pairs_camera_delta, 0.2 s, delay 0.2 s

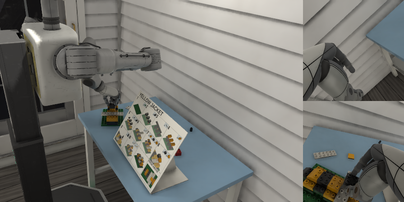R -225 17 1489, -9 73 68, 99 -2 15, 14, tips 15 30 134, 16 71 135, 7 49 68, -11 47 60. L -308 -186 1783, -6 89 45, -93 12 -35, 27, tips 14 -21 134, 16 -80 135, 7 -47 80, -11 -43 71. Base. Camera 1572, 6 -89 -46

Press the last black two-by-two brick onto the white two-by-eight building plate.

R: position x=-3 y=+14 z=+5 rotation rx=-0.8 ry=+1.6 rz=+1.1 grip=-14 thumb thumb_x=+4 thumb_y=+36 thumb_z=-15 index index_x=+7 index_y=-36 index_z=-17 middle middle_x=+0 middle_y=+0 middle_z=+0 ring ring_x=+0 ring_y=+0 ring_z=+0 | L: position x=+0 y=+1 z=+0 grip=-1 thumb thumb_x=+0 thumb_y=+0 thumb_z=+0 index index_x=+0 index_y=+0 index_z=+0 middle middle_x=+0 middle_y=+0 middle_z=+0 ring ring_x=+0 ring_y=+0 ring_z=+0 | base forward=+0 left=+0 turn_left=+0.0
